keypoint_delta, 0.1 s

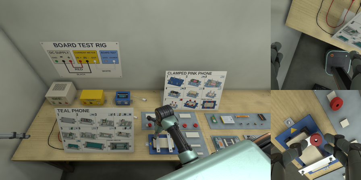R 138 765 311, 0 100 0, 50 0 87, 31, tips 0 -24 145, 12 23 146, -12 24 147. L -524 524 172, -6 98 17, 94 0 34, 126, tips 0 75 145, 12 -74 147, -12 -74 147. Base. Head -20 49. Camera 833, 0 76 65, 100 0 0

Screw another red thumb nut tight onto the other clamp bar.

R519482506507499497493499504t500500500i500500500m500501500 L500500500 B500500500 E501500
